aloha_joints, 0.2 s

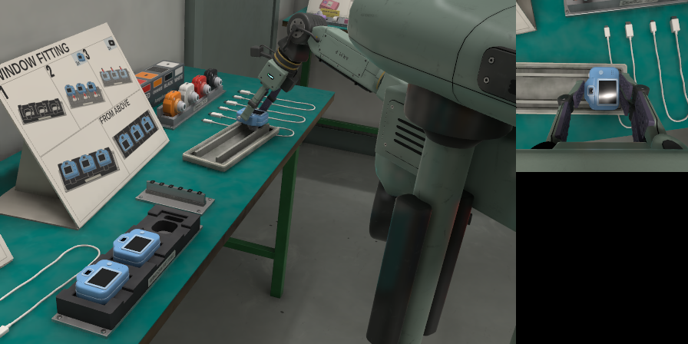R joints 53 91 -76 64 -85 76 -22, 923 -179 70, 41 25 -88, 52 -85 0, 56. Torso joints 581. Base. Camera -213 547 556, 75 -50 -44, -52 -85 7
[0.930, 1.580, -1.332, 1.117, -1.490, 1.318, -0.378, 0.47, 0.581, 0.000, 0.000, 0.000]

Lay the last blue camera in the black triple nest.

[0.949, 1.632, -1.316, 1.182, -1.480, 1.345, -0.274, 0.39, 0.581, 0.000, 0.000, 0.000]
